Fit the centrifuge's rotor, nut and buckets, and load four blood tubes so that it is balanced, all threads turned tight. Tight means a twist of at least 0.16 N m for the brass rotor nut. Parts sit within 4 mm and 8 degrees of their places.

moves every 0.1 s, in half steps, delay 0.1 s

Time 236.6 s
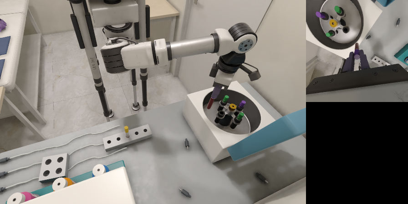C550 R561620364499600501460500408017e470581366

R586530514
R556538509
R526538501
R506526498500500498500
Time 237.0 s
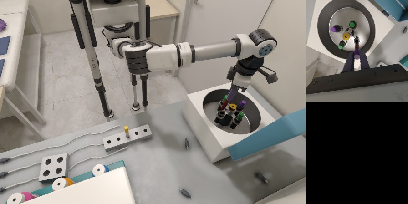C550 R577628367499600500460500408017e488585368

hold
hold
hold
R500506500
R502512498500500502500
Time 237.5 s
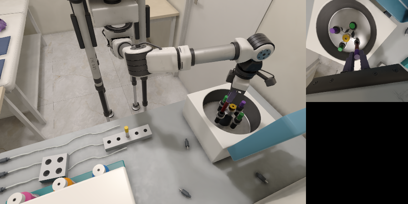C550 R577629367500600500460500408017e488586368

R502516498
R502516500
R500516500
R498512500
